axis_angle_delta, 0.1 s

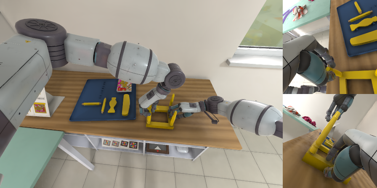R 631 -153 35, 0 57 -82, -2 82 57, 19, tips 21 39 153, 30 77 154, 5 78 155. L 567 1 158, 8 -15 -99, 41 -90 17, 7, tips 22 -43 153, 34 -72 155, 8 -69 153. Base. Head 6 46. Camera 183 8 686, 69 7 -72, 10 -99 0

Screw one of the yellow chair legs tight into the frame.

right position: 0.0 -0.1 -0.7; rotation: -0.80 0.54 -0.25 1.0; gripper: 1.5; thumb: 0.0 0.0 0.0; index: 0.0 0.0 0.0; middle: 0.0 -0.8 -0.2
left position: 0.1 0.0 -0.1; rotation: -0.16 -0.71 0.69 0.1; gripper: 1.8; thumb: 0.0 0.4 0.0; index: -0.1 -0.5 -0.1; middle: 0.0 -0.9 0.0
